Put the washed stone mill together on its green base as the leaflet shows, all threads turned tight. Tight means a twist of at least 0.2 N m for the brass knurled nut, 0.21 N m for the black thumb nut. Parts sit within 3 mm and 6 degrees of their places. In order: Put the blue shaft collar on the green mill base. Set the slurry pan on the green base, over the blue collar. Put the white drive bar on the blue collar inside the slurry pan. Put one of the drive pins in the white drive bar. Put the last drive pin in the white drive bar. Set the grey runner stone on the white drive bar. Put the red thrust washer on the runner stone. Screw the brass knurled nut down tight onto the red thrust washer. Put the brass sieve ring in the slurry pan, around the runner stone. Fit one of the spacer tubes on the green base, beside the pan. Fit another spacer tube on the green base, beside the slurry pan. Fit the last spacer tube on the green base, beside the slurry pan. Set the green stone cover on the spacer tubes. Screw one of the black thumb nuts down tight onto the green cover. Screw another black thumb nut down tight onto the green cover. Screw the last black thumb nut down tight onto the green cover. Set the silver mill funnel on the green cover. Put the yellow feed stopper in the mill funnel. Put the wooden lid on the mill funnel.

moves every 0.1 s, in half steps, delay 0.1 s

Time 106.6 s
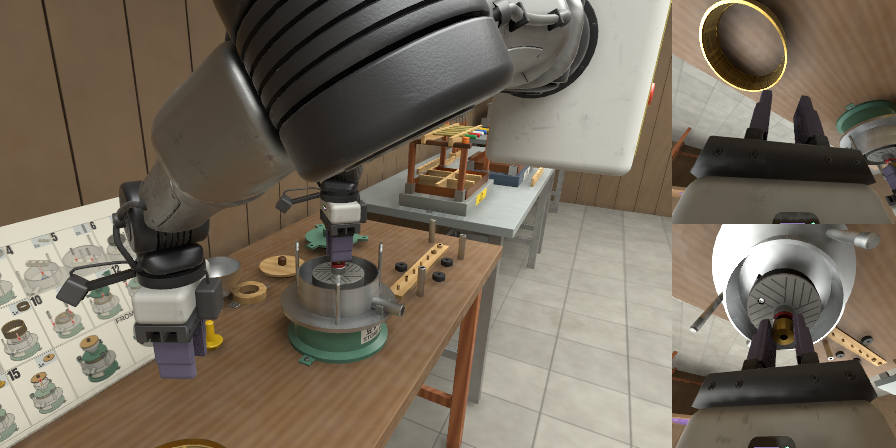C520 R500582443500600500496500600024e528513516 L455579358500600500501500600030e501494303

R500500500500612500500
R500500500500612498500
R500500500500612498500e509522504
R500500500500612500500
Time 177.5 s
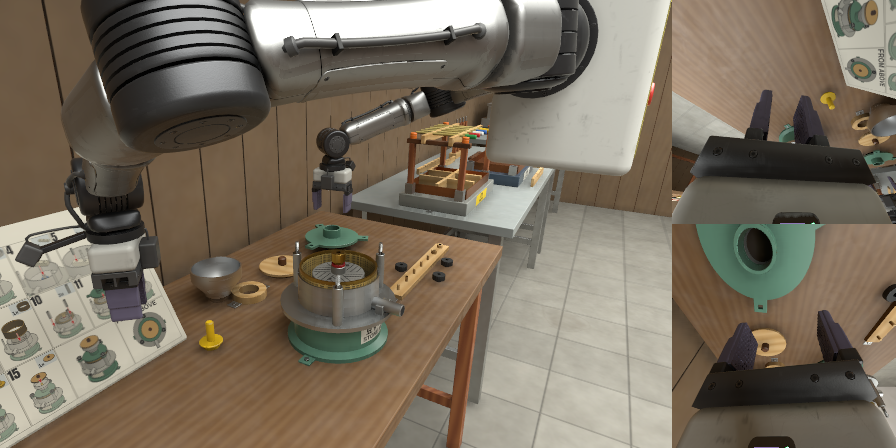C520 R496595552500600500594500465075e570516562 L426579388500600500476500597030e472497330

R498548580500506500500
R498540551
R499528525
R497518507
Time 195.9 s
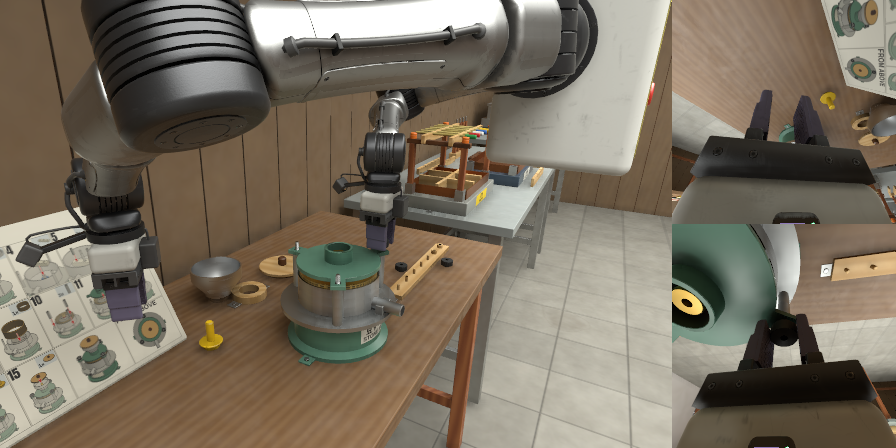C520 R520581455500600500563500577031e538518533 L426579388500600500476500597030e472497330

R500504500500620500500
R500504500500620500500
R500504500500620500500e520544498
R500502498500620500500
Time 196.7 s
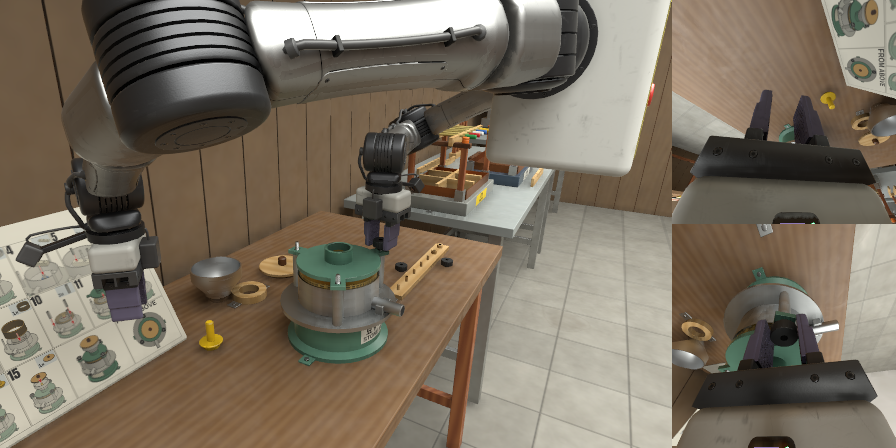C520 R521581455500600500565500424031e548538532 L426579388500600500476500597030e472497330

R498502498498622502500
R498502498498620502500
R498502498498620500500
R498502498498620500500e533552473
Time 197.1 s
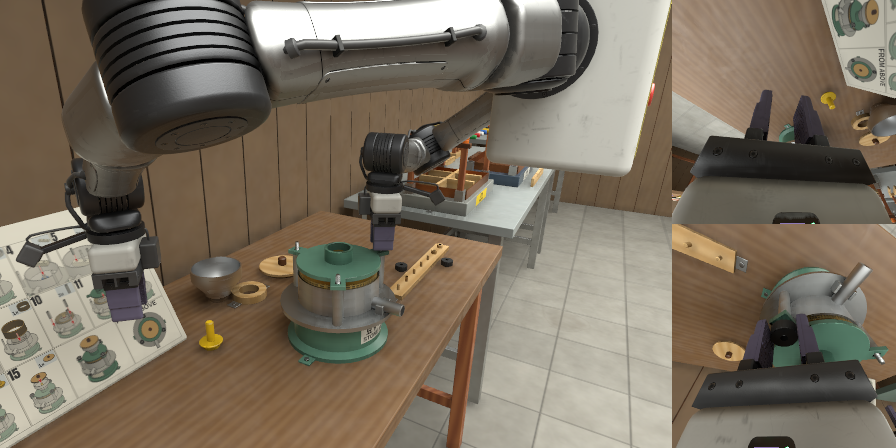C520 R521581454499600500483500401031e556550527 L426579388500600500476500597030e472497330

R498502498498620500500
R498502500498618500500e522532479
R498502500498614500500e505504497
R498500500498598500500e490482512
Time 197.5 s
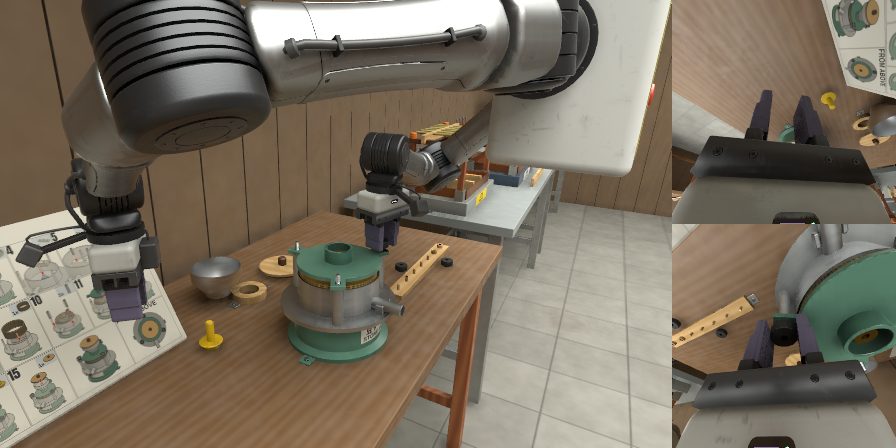C520 R521581454500600500414500449031e559556523 L426579388500600500476500597030e472497330

R498500500498576500500e483472518
R500500500498544500500e487480515
hold
hold
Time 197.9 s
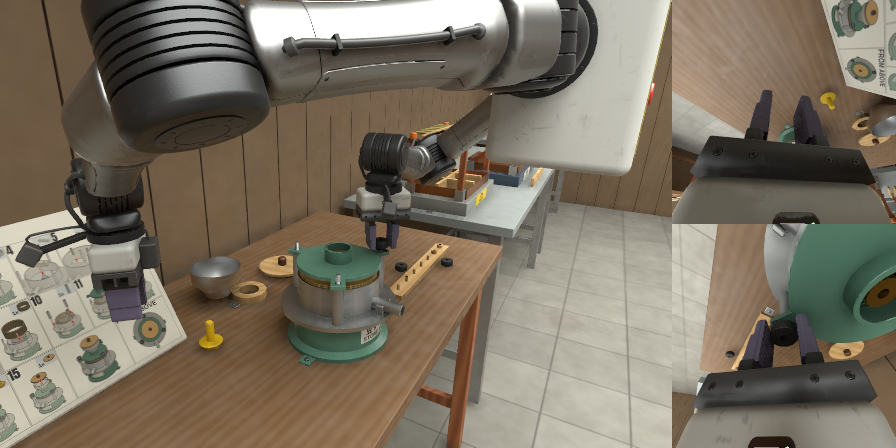C520 R521581454500600500401500483031e557552526 L426579388500600500476500597030e472497330

hold
R500500500500500502510
R500500500500500502508
hold
hold
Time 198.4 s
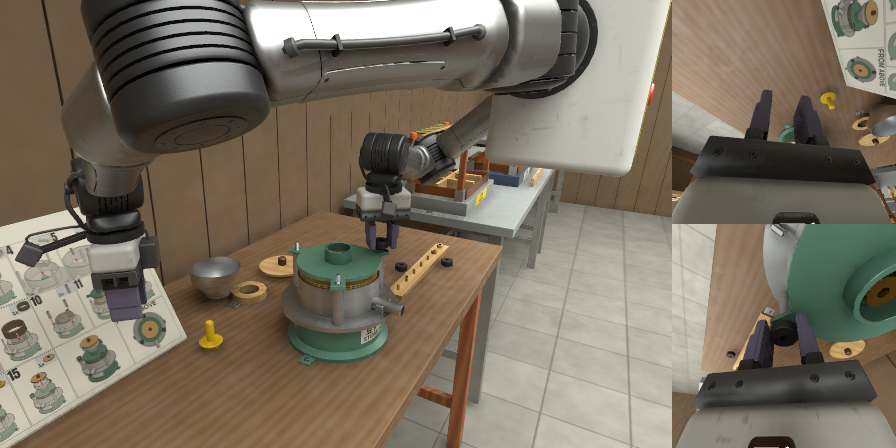C520 R521581454500600500401500483033e557552526 L426579388500600500476500597030e472497330

hold
hold
R500500500500496500500
R500500500500476500500
R500500500500448500500e472454522
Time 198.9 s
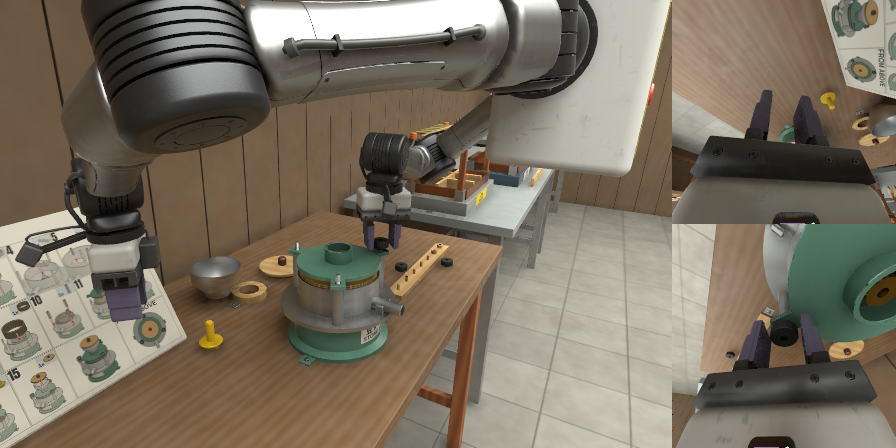C520 R521581454499600500402499480039e556551526 L426579388500600500476500597030e472497330

R498500502500420500500e459434529
R497500505502398500500
R500500502502388500500
R502500498500386498500e472448512
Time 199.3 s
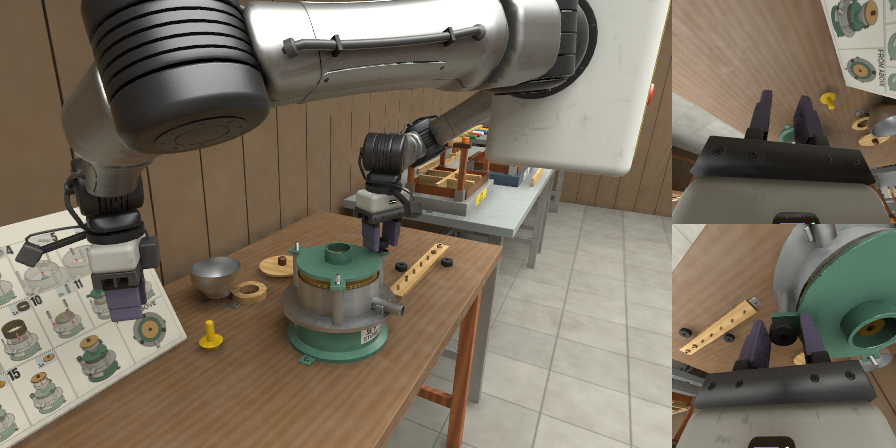C520 R520581455499600501433500426039e549539531 L426579388500600500476500597030e472497330

R500500498500388498500
R498500500502388500500
R500500500502386500500e480466504
R500500500500386500500
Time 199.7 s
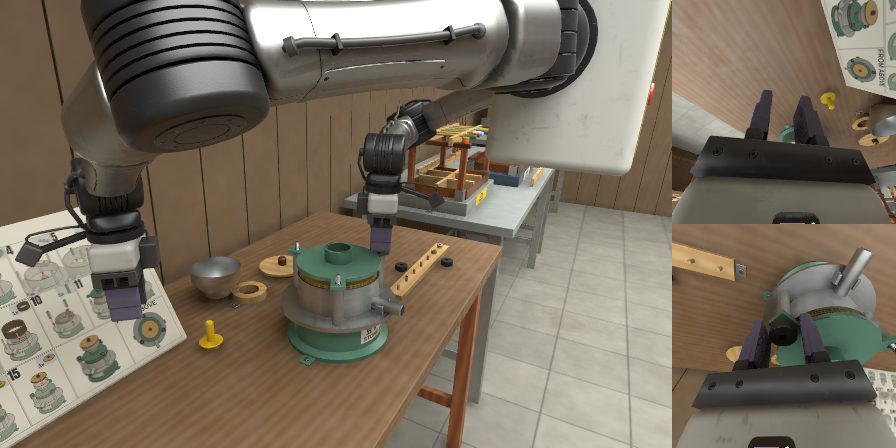C520 R520581454499600501511501401039e544529532 L426579388500600500476500597030e472497330

R500500500500386500500
R500498502500388500500
R500498500502388498500
R500500500502386500500
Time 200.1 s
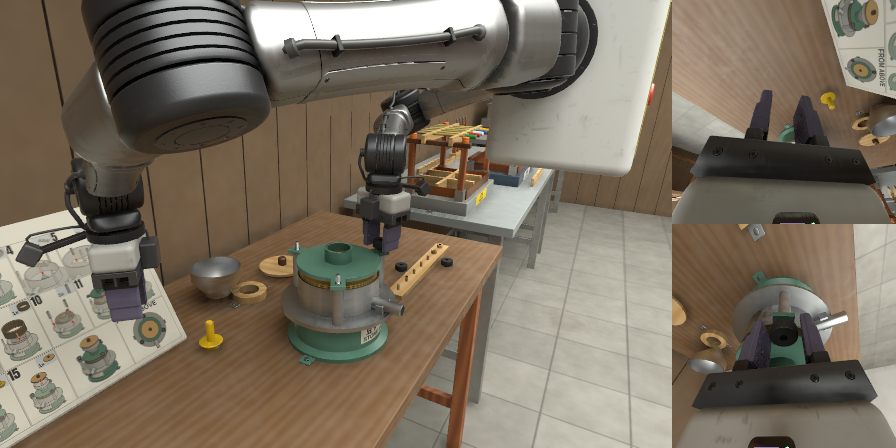C520 R521581455499600500581501441039e539521533 L426579388500600500476500597030e472497330

R500500498500386500500e479452496
R500500500498388500500
R500500500500388500500
R500500500500386500500
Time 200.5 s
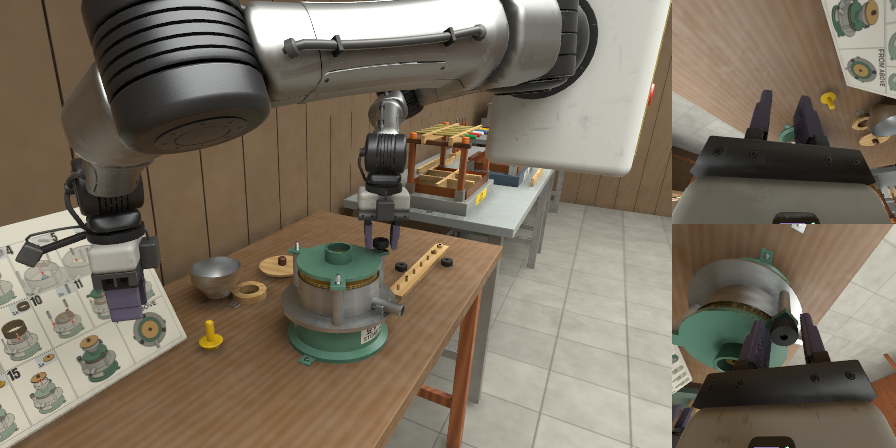C520 R521581454499600500598501521039e535511531 L426579388500600500476500597030e472497330

R500500500500386500500
R500498500500388500500
R500498500502386500500
R500500500502386502500e485458485
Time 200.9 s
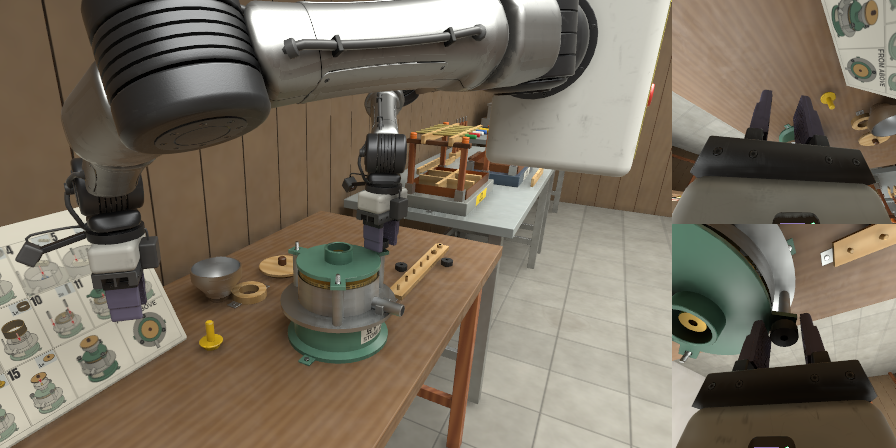C520 R521581454500600499549501587039e532503529 L426579388500600500476500597030e472497330

R500500500500386502500
R500500500500390500500
R500500500502404500500
R500500500500424500461
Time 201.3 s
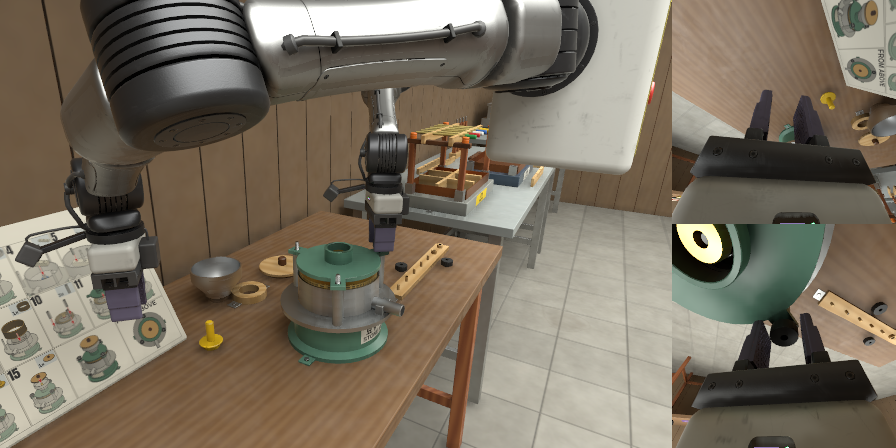C520 R521581454499600500470500595039e529495525 L426579388500600500476500597030e472497330

R500500500500456500500
hold
hold
R500500500500504500500
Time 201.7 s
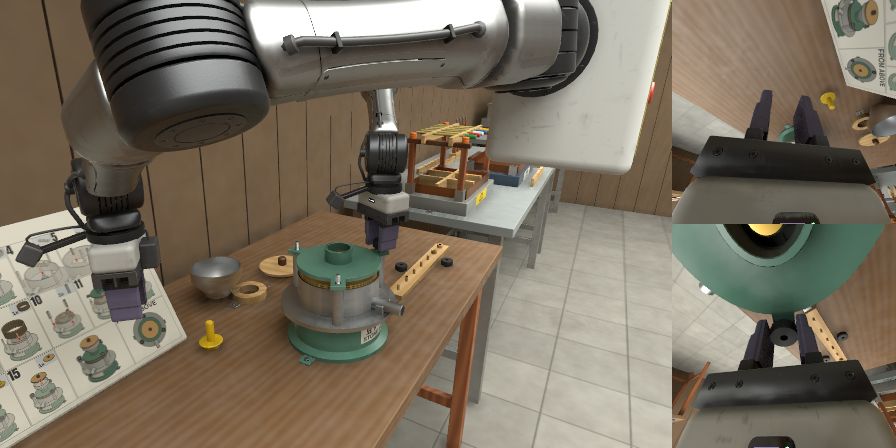C520 R521581454499600500445500584029e529494525 L426579388500600500476500597030e472497330

R500500500500526500500
R500500500500552500500
R500500500498580500500e508524511
R500500500498602500500
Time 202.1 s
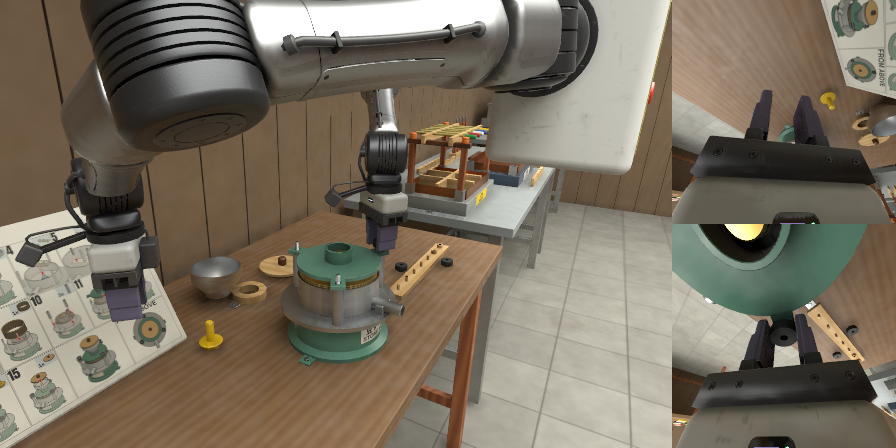C520 R521581454499600500469500595029e530497526 L426579388500600500476500597030e472497330

R500500500498610498500
R500500500498614498500
R500500500498614500500
R500500500498614500500e515538513
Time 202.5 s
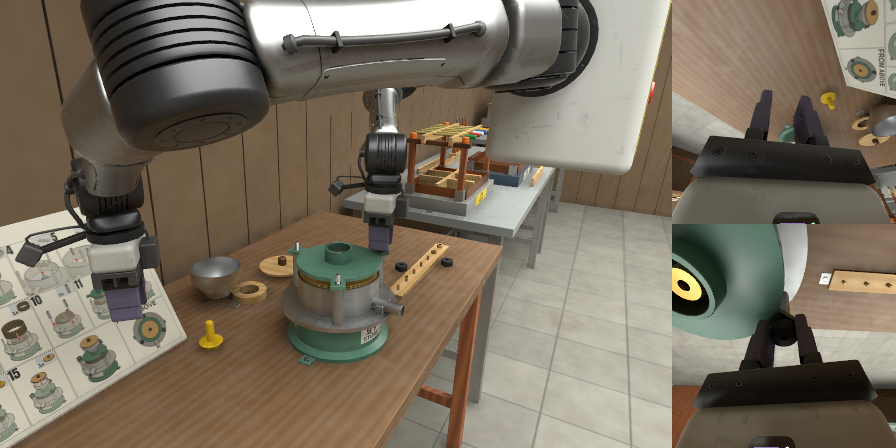C520 R521581455499600500548500588029e533505529 L426579388500600500476500597030e472497330

R500500498496614501500
R500500498496612501500
R500500498498614500500
R500500498498614502500e516536507
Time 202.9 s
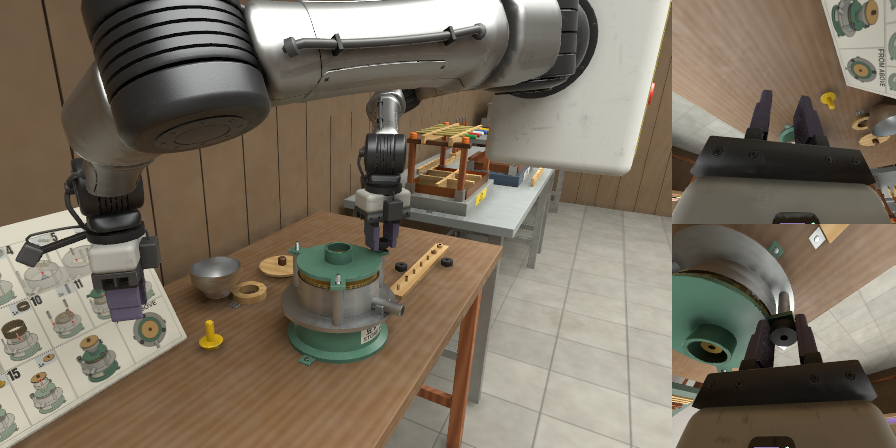C520 R521581455500600501597500523029e536514532 L426579388500600500476500597030e472497330

R500500498498614502500
R500500498498612502500
R500500498498612502500
R500500498500614502500
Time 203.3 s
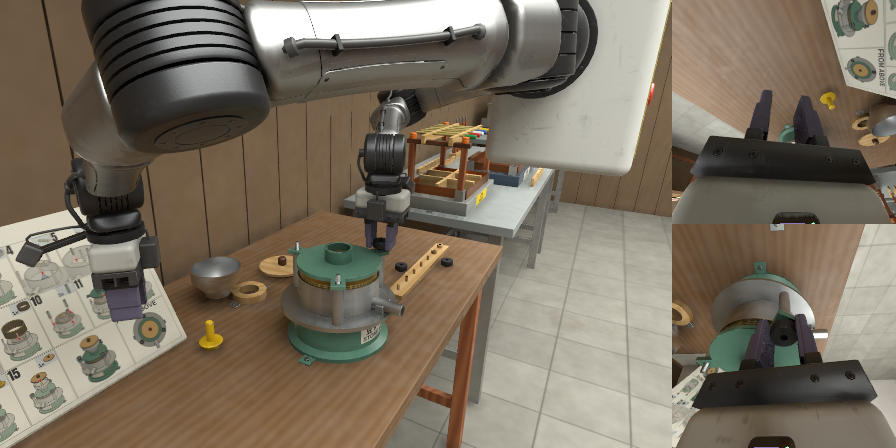C520 R521581455500600500582500443029e540523533 L426579388500600500476500597030e472497330

R498500498500614502500
R498500498500614502500e522544498
R498500498500614502500
R498500500500614502500
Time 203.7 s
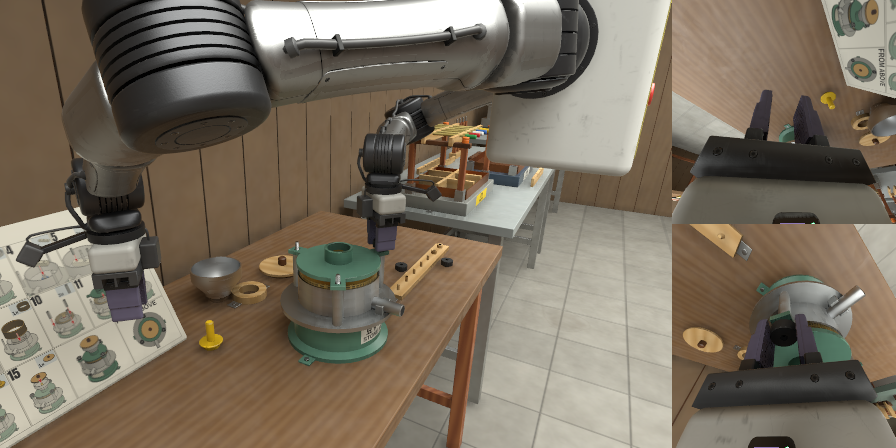C520 R521581454500600500511500401029e546533532 L426579388500600500476500597030e472497330

R498500500500612502500
R498500500500612502500e524544489
R498500500500614502500
R498500500500612502500
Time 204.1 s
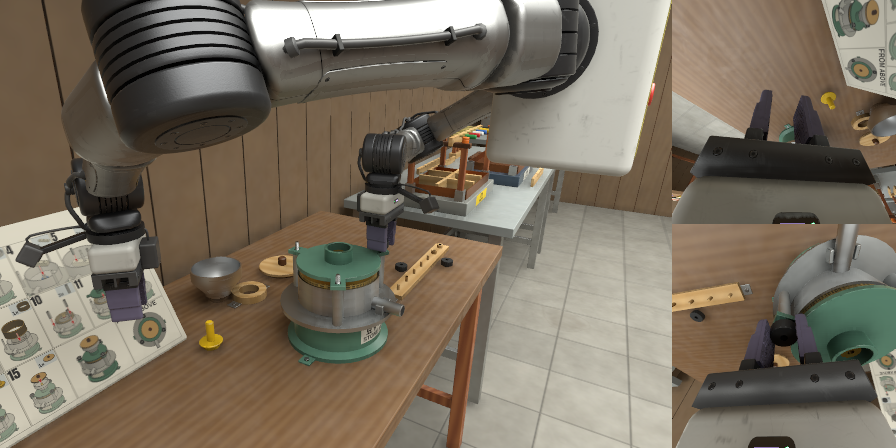C520 R521581454500600500434500425029e551543530 L426579388500600500476500597030e472497330

R498500500500596502500
R498500500500574502500
R498500500500544502500e509514492
hold
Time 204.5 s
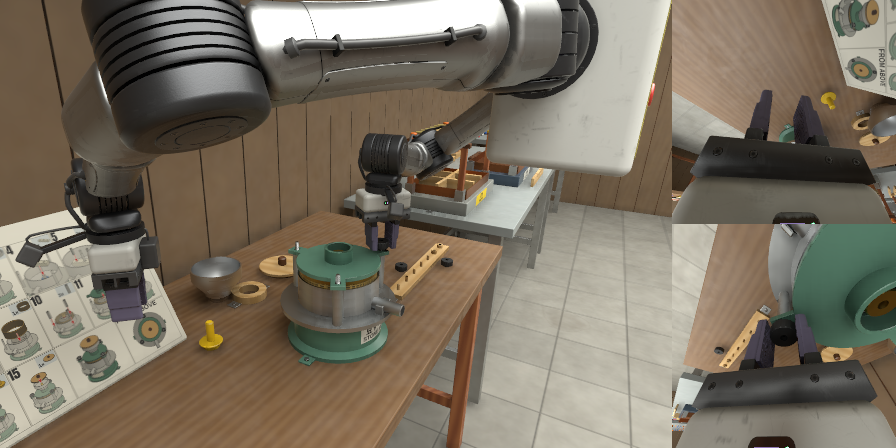C520 R521581454500600500402500480029e556551527 L426579388500600500476500597030e472497330

hold
hold
R500500500502500502510
hold
hold
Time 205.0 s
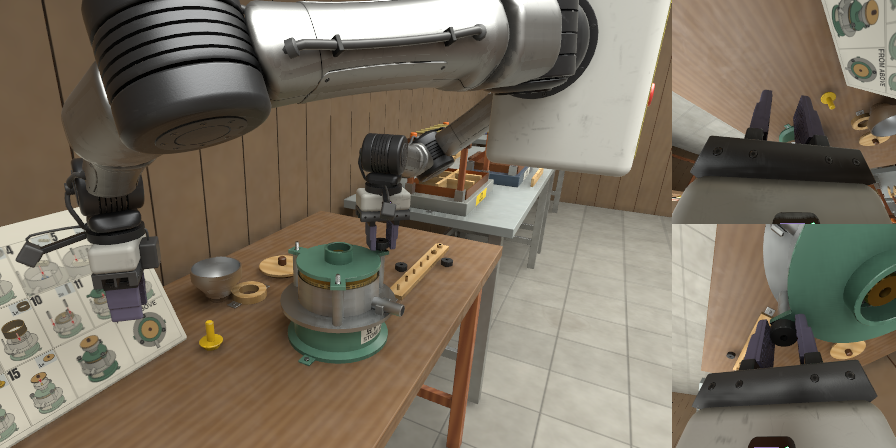C520 R521581454500600500401500483029e556550527 L426579388500600500476500597030e472497330

hold
hold
hold
R500500500500496500500
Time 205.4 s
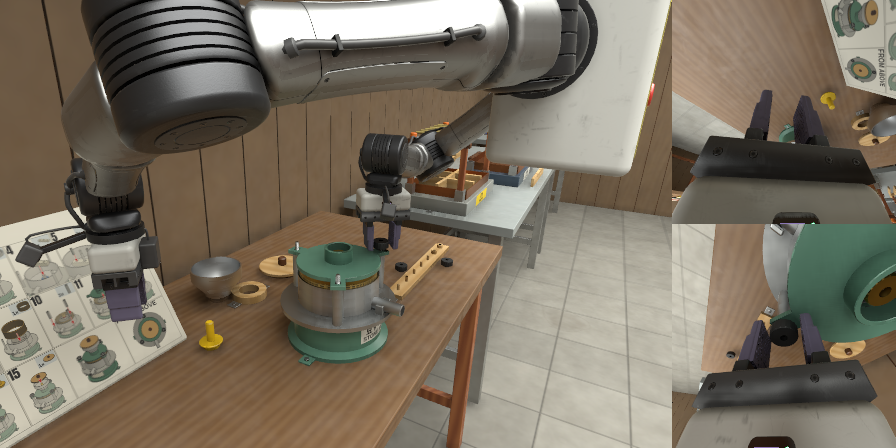C520 R521581454500600501401500483039e556550527 L426579388500600500476500597030e472497330

R500500500500474500500
R498500500500448500500
R498500500500420500500
R500500500500400500500
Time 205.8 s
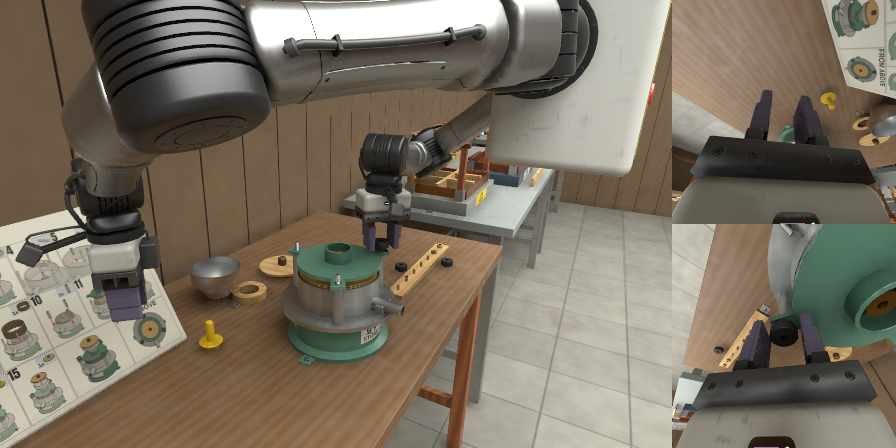C520 R520581454499600500410500457039e553546529 L426579388500600500476500597030e472497330

R502500500500390500500e469446519
R500500500502388500500
R498498500502388500500
R500498500500386498500
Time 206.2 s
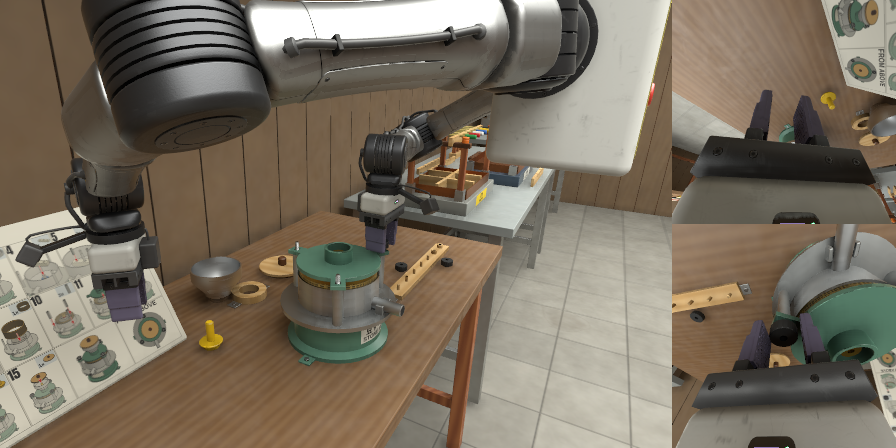C520 R520581454499600501468500405039e547535532 L426579388500600500476500597030e472497330

R502500500500386498500
R500500500500388500500e475450505
R500500500502388500500
R498498500502388500500
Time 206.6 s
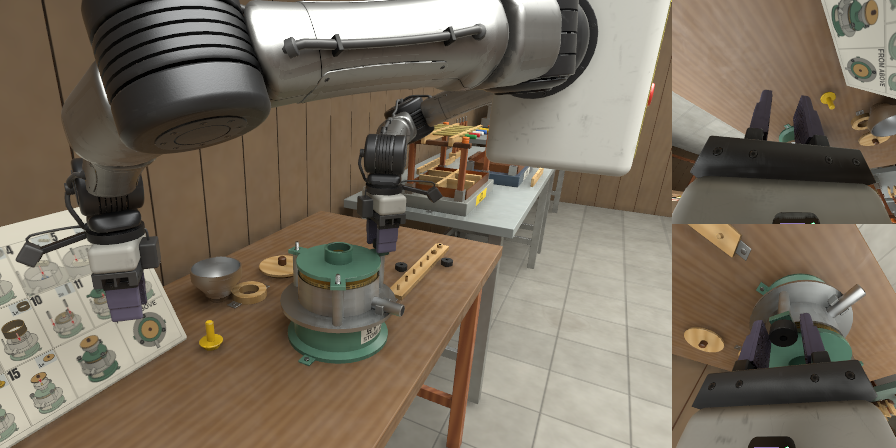C520 R521581454499600500550501413039e541525533 L426579388500600500476500597030e472497330

R500500500500388498500
R500500500500388498500
R500500502500388500500
R500500500500388500500e480454492
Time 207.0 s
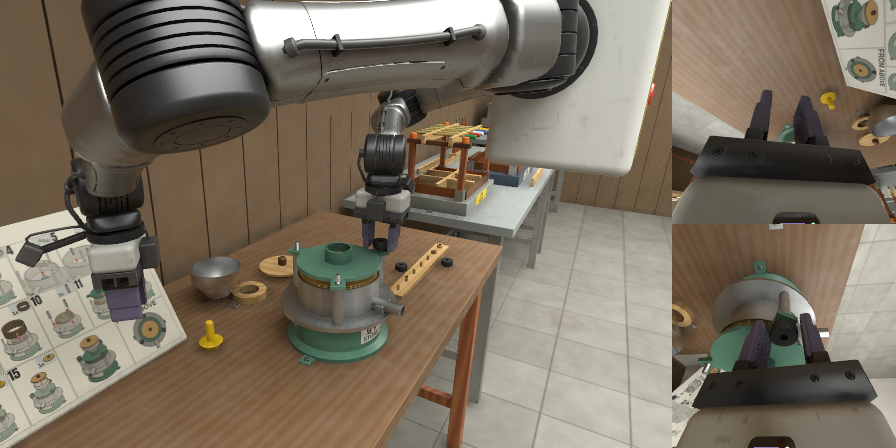C520 R520581454500600500598500478039e537516532 L426579388500600500476500597030e472497330

R500500500502388500500
R500498500502388500500
R500498500500388500500
R500500500500388500500
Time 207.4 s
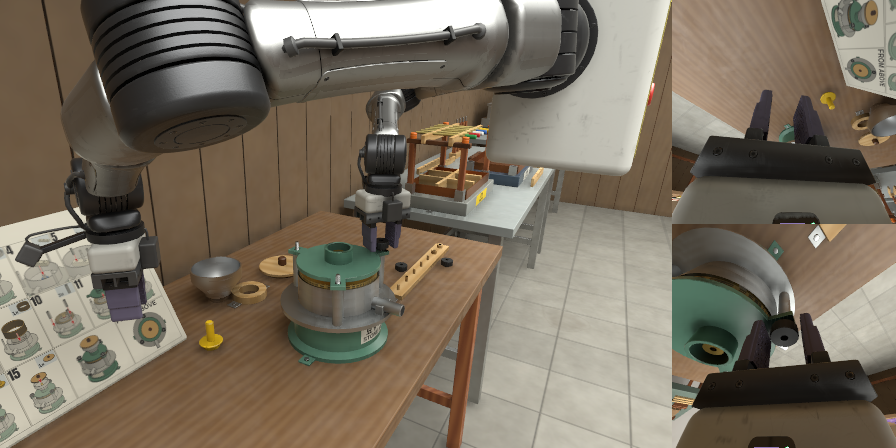C520 R521581454500600500582500558039e533507530 L426579388500600500476500597030e472497330

R500500500500388500500
R500500500500388500500
R500500500500388500500e484456481
R500500500502386500500
